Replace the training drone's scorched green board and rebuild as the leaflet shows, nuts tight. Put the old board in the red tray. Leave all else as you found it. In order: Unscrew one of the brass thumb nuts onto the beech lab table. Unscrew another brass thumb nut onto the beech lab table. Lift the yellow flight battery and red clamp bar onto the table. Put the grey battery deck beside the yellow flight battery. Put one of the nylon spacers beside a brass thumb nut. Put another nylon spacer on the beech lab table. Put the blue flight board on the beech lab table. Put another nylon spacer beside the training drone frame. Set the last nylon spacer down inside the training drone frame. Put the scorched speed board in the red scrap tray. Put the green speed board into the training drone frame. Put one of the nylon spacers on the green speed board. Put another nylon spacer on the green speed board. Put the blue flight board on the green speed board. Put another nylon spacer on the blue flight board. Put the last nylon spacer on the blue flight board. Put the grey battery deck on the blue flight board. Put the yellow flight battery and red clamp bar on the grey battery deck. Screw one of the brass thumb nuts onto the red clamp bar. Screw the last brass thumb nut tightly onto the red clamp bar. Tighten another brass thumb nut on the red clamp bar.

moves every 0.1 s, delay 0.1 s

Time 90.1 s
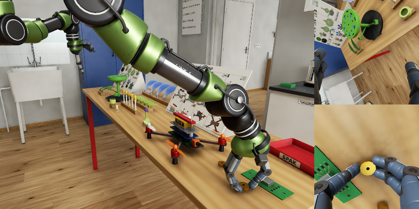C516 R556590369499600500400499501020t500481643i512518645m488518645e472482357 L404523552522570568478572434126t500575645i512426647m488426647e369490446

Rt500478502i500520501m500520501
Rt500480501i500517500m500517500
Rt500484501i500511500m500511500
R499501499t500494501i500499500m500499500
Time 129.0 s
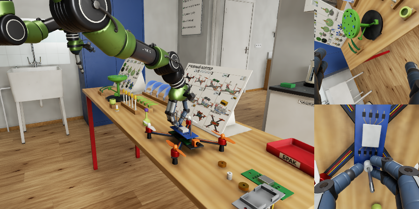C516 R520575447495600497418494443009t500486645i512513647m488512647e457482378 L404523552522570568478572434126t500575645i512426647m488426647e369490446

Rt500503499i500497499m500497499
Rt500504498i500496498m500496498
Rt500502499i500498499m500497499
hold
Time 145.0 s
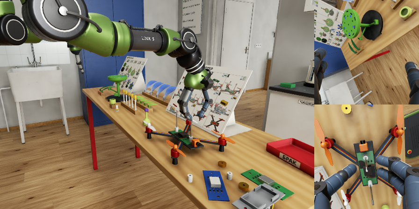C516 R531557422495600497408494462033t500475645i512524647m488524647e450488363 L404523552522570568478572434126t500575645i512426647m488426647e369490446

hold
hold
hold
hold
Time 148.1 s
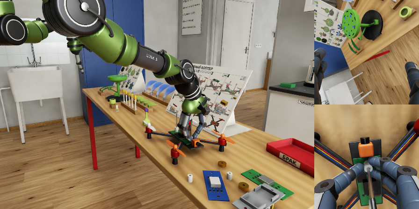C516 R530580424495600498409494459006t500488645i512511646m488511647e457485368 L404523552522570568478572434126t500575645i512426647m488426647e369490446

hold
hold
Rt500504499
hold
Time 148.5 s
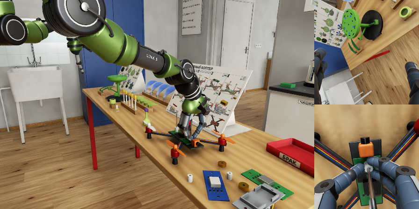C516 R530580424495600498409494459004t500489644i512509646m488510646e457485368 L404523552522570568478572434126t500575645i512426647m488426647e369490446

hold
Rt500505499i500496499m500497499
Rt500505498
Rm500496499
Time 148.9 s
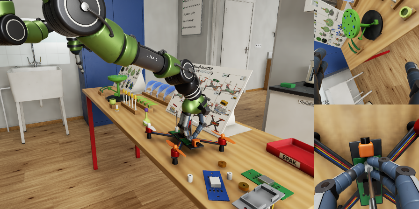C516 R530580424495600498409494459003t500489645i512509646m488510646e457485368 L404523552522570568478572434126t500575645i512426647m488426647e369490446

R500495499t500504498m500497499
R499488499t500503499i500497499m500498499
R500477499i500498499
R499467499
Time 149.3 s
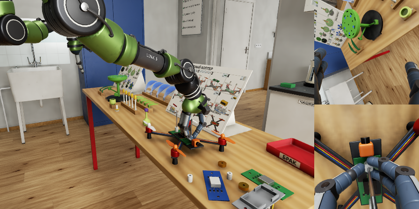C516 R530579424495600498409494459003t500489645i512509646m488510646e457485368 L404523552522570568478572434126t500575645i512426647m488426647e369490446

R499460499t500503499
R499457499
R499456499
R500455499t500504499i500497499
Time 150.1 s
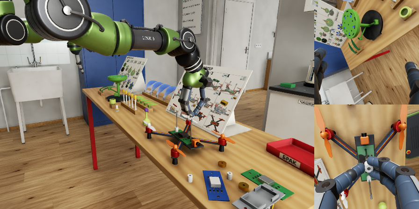C516 R530556424495600498409495459003t500489645i512509646m488510646e450488363 L404523552522570568478572434126t500575645i512426647m488426647e369490446

R507515476500504501500t500501499i500499499
R510532467500505500500
R511546462500506500500t500501500i500499500m500499500
R512555459500507499500t500503499i500497499m500497499
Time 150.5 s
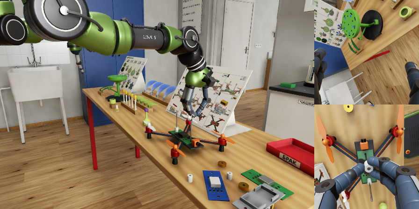C516 R532558419494600499408494462004t500489645i512510646m488511646e450488362 L404523552522570568478572434126t500575645i512426647m488426647e369490446

R511558461500506499500t500505498i500495498m500496498
R510557465500506499500i500496498
R507551473t500504499i500497499m500497499
R505542481500503500500i500497499
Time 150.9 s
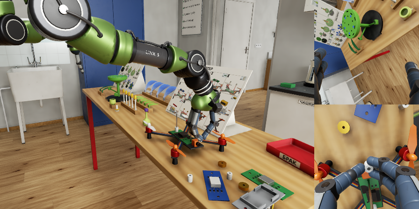C516 R536575407494600499405494468003t500489645i512509646m488510646e453487361 L404523552522570568478572434126t500575645i512426647m488426647e369490446

R502532489t500505498i500496499m500496499
R501523494t500504498m500497499
R499515497t500503499i500497499m500498499
R499509499t500502499i500498499
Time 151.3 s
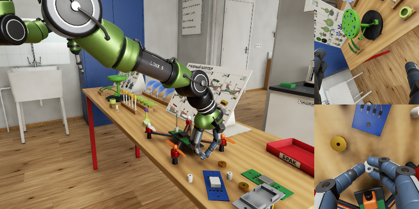C516 R537587403493600499405493470003t500490645i512509646m488510646e458486362 L404523552522570568478572434126t500575645i512426647m488426647e369490446

Rt500501500m500499500
hold
R499500499
Rt500502499
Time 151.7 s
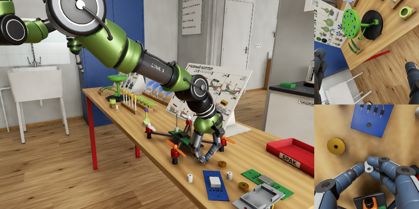C516 R537589403494600499405494470004t500489645i512509646m488510646e459485363 L404523552522570568478572434126t500575645i512426647m488426647e369490446

Ri500499500
Rt500501500i500499500m500500499
R499501499t500496500i500505500m500504500
Rt500491500i500510500m500509500
R499498499t500490500i500511500m500510500
R500492500m500507500
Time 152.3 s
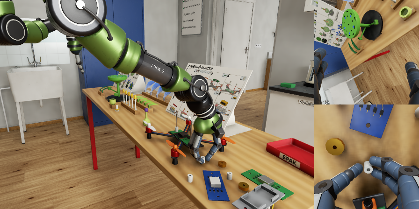C516 R537589402494600499405494470018t500482645i512517646m488517646e459485363 L404523552522570568478572434126t500575645i512426647m488426647e369490446

R500485500
R499475501
R499463503
R495453509500498500500
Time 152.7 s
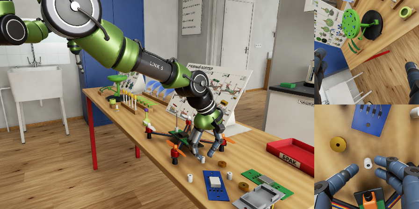C516 R537585403494600499405494471025t500478645i512521646m488521646e457486362 L404523552522570568478572434126t500575645i512426647m488426647e369490446

R491445519500496500500
R486444530500493500500
R483447541500491500500
R479455550500490500500
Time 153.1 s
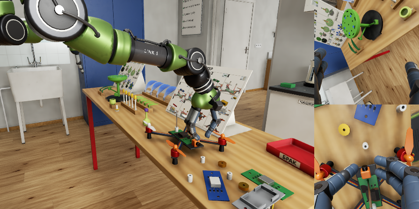C516 R534569409494600499406494467026t500478645i512521646m488521646e451488360 L404523552522570568478572434126t500575645i512426647m488426647e369490446

R477462557500489500500
R475470561500488500500
R474477563500487501500
R474484561500487501500
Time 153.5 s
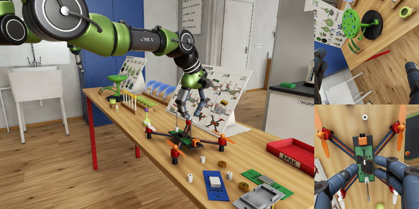C516 R527557428495600497411494454026t500478645i512521646m488521646e450487364 L404523552522570568478572434126t500575645i512426647m488426647e369490446

R476491557500488501500
R480497547501490500500
R485502535501493500500
R490504521501495500500
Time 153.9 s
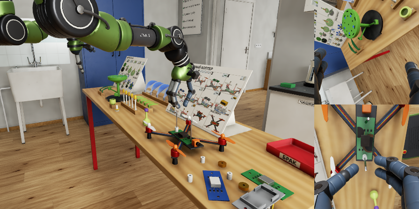C516 R521555442495600497416494445026t500478645i512521646m488521646e452486370 L404523552522570568478572434126t500575645i512426647m488426647e369490446

R495503511
hold
hold
hold
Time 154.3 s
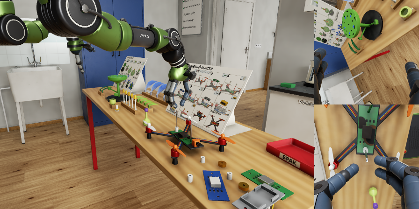C516 R520556447495600497418494443026t500478645i512521646m488521646e453485373 L404523552522570568478572434126t500575645i512426647m488426647e369490446

hold
R500506499
R499513499500501500500
R499524499
R499532499
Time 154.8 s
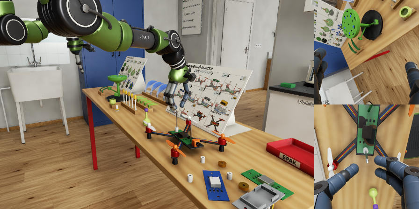C516 R520559447495600497418494443026t500478645i512521646m488521646e453485373 L404523552522570568478572434126t500575645i512426647m488426647e369490446

R499540499
R499544499
R499542499
R500537499
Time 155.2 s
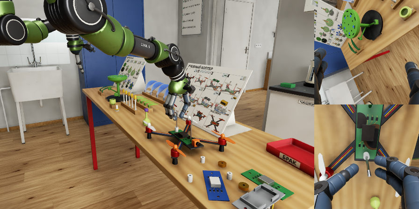C516 R520570447495600497418494443026t500478645i512521646m488521646e455484376 L404523552522570568478572434126t500575645i512426647m488426647e369490446

R499529498
R499520498
R499512498
hold
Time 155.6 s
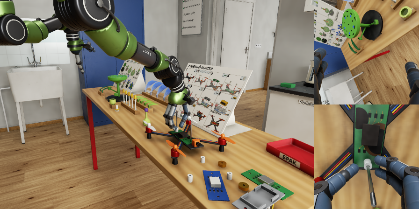C516 R520579447495600497418494443026t500478645i512521646m488521646e459481380 L404523552522570568478572434126t500575645i512426647m488426647e369490446

hold
hold
hold
Rt500503500i500496500m500497500
Rt500510500i500490500m500490500
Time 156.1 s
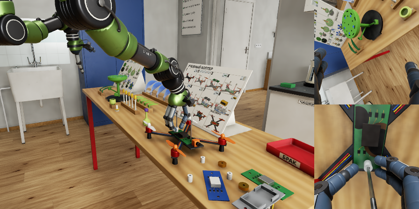C516 R520580447495600497418494443025t500478645i512521646m488521646e460481381 L404523552522570568478572434126t500575645i512426647m488426647e369490445

Rt500503500i500498500m500498500
Rt500502500i500498500m500498500
Rt500502500i500498500m500498500
Rt500504499i500497499m500497499
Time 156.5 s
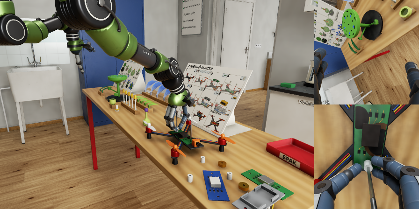C516 R520580447495600497418494443015t500483645i512516646m488516646e460481380 L404523552522570568478572434126t500575645i512426647m488426647e369490446

Rt500502500i500497500m500498500
Rt500501500i500499500
Rt500503498i500497499m500497499
Rt500499500i500501500m500501500
Rt500502500i500498500m500498500
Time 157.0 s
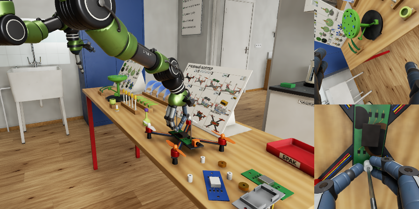C516 R520580447495600497418494443009t500487645i512513646m488513646e460481380 L404523552522570568478572434126t500575645i512426647m488426647e369490446

Rt500504499i500497499m500497499
Ri500496499
Rt500504498m500497499
Ri500497499
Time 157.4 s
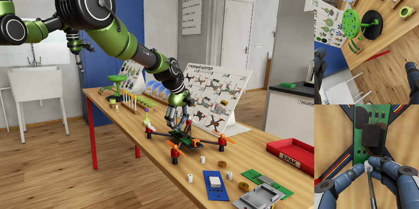C516 R520580447495600497418494443005t500489644i512511646m488511645e460481380 L404523552522570568478572434126t500575645i512426647m488426647e369490446

Rt500503499
hold
hold
hold
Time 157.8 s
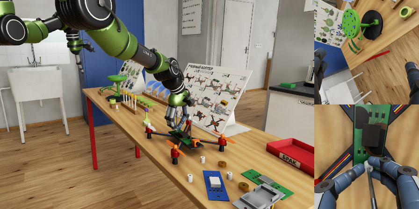C516 R520580447495600497418494443004t500489644i512510646m488511645e460481381 L404523552522570568478572434126t500575645i512426647m488426647e369490445

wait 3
R500498499
R500492499
R500484499
R500474499
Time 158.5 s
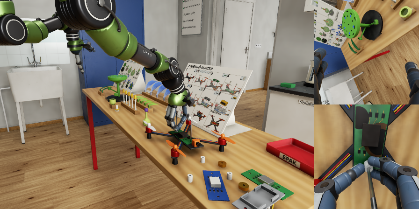C516 R520580447495600497418494443004t500489644i512510646m488511645e459481380 L404523552522570568478572434126t500575645i512426647m488426647e369490445

R499466499
R499461499
R499458499
R499457499
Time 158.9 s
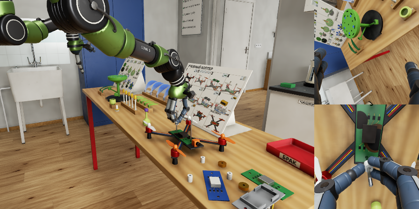C516 R520572447495600497418494443004t500489644i512510646m488511645e456483376 L404523552522570568478572434126t500575645i512426647m488426647e369490445

R500457499
R499460499
R498466498
R494478493
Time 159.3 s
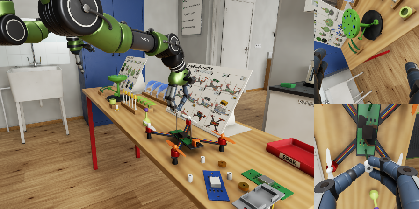C516 R520559447495600497418494443004t500489644i512510646m488511645e453485373 L404523552522570568478572434126t500575645i512426647m488426647e369490446

R487492486499499500500
R479509477500498500500
R473523471500497500500
R469536466500497500500
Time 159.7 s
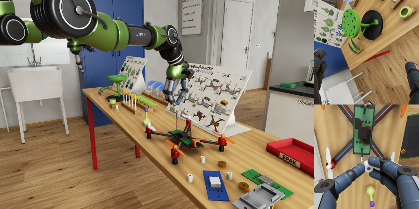C516 R517555444495600497418494443004t500489644i512510646m488511645e450486369 L404523552522570568478572434126t500575645i512426647m488426647e369490446

R467545465500497500500
R467551464500497500500
R468554466500497500500
R473553470500497500500
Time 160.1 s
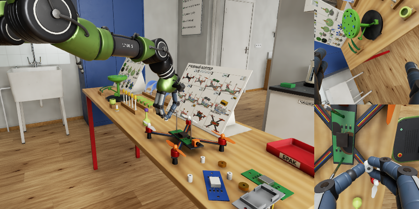C516 R507567434495600496420494440004t500489644i512510646m488511645e443489361 L404523552522570568478572434126t500575645i512426647m488426647e369490446

R477549475
R485541483
R490532489
R495524494
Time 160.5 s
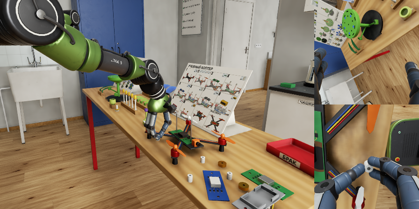C516 R500583426495600496422494438004t500489644i512510646m488511645e439490356 L404523552522570568478572434126t500575645i512426647m488426647e369490446

R497518497
hold
R499506499
hold
